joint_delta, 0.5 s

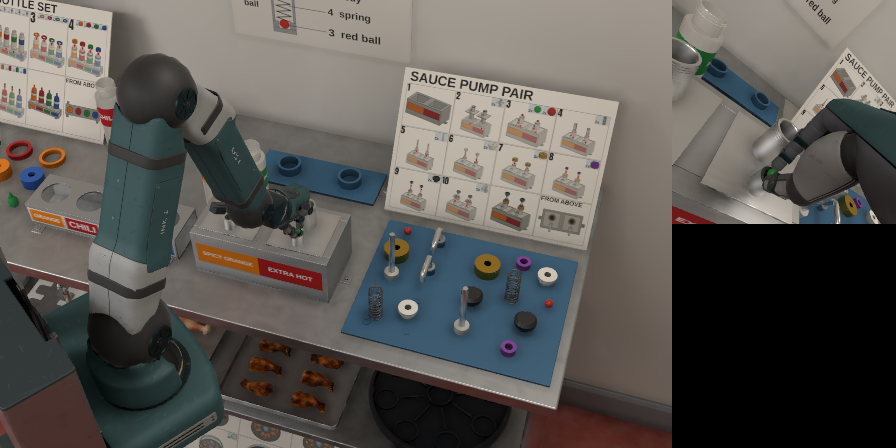R joints -22 19 142 -27 0, 459 181 147, 14 6 -99, 91 38 15, 0, tips 15 36 125, 16 58 127, 6 44 68. Torso joints 674. Base. Camera -166 -826 1350, 41 57 -71, 80 -61 -3

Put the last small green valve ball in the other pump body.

R500502500499500512t500492500i499506499m500499504 B500500500
